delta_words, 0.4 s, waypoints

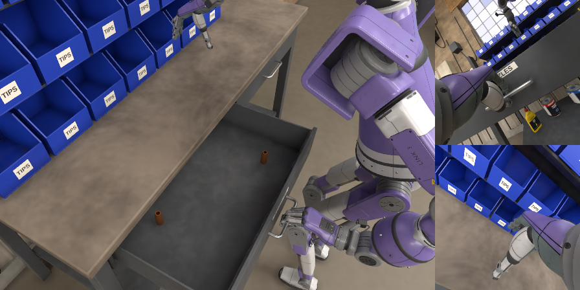R -74 500 897, 0 100 0, -87 0 48, 96, tips 15 -12 123, 21 106 124, 4 106 125, -13 107 122. L 207 851 502, -67 66 34, 59 75 -30, 1, tips 14 -42 122, 20 -59 125, 4 -57 125, -12 -63 121. Camera 890, 0 73 69, 100 0 0

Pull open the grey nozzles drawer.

R right 0 L right 24 up 30 near 12 tipaway 0 open 38t501521502i501486500m500483501r500487501
